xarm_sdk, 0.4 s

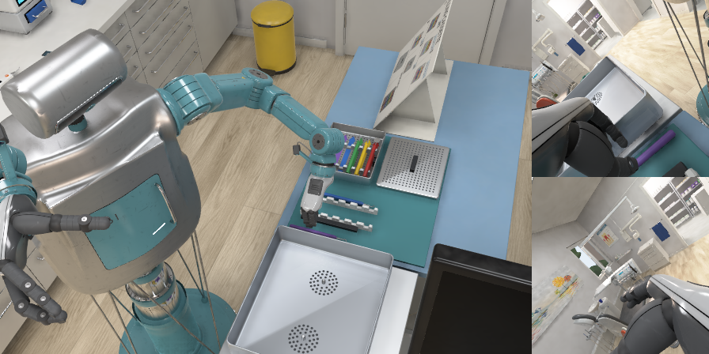R 510 -152 706, 83 55 -10, 54 -84 -11, 96, tips 15 -12 123, 21 106 124, 4 106 125. L 285 404 65, 2 0 -100, -52 86 -1, 8, tips 15 -30 124, 16 -63 125, 7 -44 75. Base. Camera 947 -158 1233, -55 36 -75, 63 77 -9
right.set_servo_cartesian([509.6, -151.8, 705.6, -134.6, -81.4, -12.4])
right.set_gripper_position(850)
right.move_thumb(15.0, -12.0, 123.1)
right.move_index(21.2, 105.6, 124.3)
right.move_middle(4.0, 106.3, 125.3)
left.set_servo_cartesian([285.2, 403.9, 65.1, -179.2, 1.2, -148.8])
left.set_gripper_position(71)
left.move_thumb(15.3, -30.1, 124.3)
left.move_index(15.7, -62.6, 125.3)
left.move_middle(6.6, -43.5, 74.7)
base.move(0.0, 0.0, 0.0)

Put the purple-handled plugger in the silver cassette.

right.set_servo_cartesian([509.5, -151.8, 705.6, -134.5, -81.4, -12.5])
left.set_servo_cartesian([287.5, 402.0, 57.6, -178.9, 0.0, -150.2])
left.set_gripper_position(69)
left.move_thumb(15.3, -31.1, 124.3)
left.move_index(15.6, -62.9, 125.3)
base.move(-0.2, 0.1, 0.0)
